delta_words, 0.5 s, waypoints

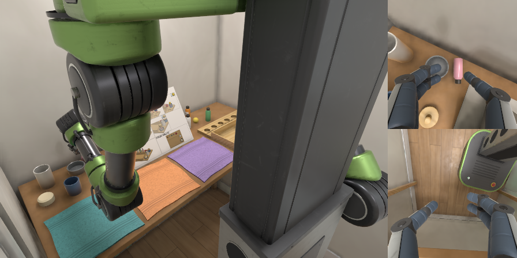R 256 690 721, 0 100 0, -58 0 -82, 55, tips 0 -37 146, 12 36 147, -12 36 147. L -492 557 841, -44 85 31, 45 -9 89, 43, tips 0 31 146, 12 -29 147, -12 -29 147. Base. Camera 677, -1 50 87, 100 2 0

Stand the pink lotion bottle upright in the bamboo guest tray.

R right 0t500500500i500500500m500500500 L right 8 down 55 away 31 tipaway 0 open 1t500500500i500500500m500500500 B500500500
